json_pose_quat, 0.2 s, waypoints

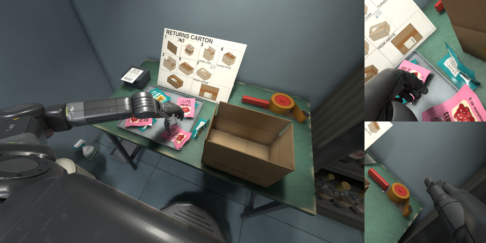R 426 -362 1041, 27 7 -96, 93 25 28, 30, tips 56 104 75, 27 144 97, 4 154 102, -17 145 98, -40 123 85. L 420 214 837, -2 -7 -100, -97 26 0, 68, tips 15 -5 125, 21 -88 125, 4 -88 125, -12 -89 121, -27 -89 109. Base. Head 22 53. Camera 70 28 1401, 54 23 -81, 38 -92 -1
{"right": {"position": [0.426, -0.362, 1.041], "rotation": [0.086, 0.602, 0.786, 0.113], "gripper": 0.030, "thumb": [0.056, 0.104, 0.075], "index": [0.027, 0.144, 0.097], "middle": [0.004, 0.154, 0.102], "ring": [-0.017, 0.145, 0.098], "little": [-0.040, 0.123, 0.085]}, "left": {"position": [0.420, 0.214, 0.837], "rotation": [0.029, 0.609, -0.793, 0.022], "gripper": 0.068, "thumb": [0.015, -0.005, 0.125], "index": [0.021, -0.088, 0.125], "middle": [0.004, -0.088, 0.125], "ring": [-0.012, -0.089, 0.121], "little": [-0.027, -0.089, 0.109]}, "base": [0.000, 0.000, 0.000], "head": [0.392, 0.924]}

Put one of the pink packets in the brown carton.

{"right": {"ring": [-0.017, 0.145, 0.097]}, "left": {"position": [0.420, 0.214, 0.821], "rotation": [0.028, 0.609, -0.793, 0.018], "gripper": 0.067, "middle": [0.004, -0.089, 0.125], "ring": [-0.012, -0.088, 0.121], "little": [-0.027, -0.091, 0.109]}, "head": [0.391, 0.924]}
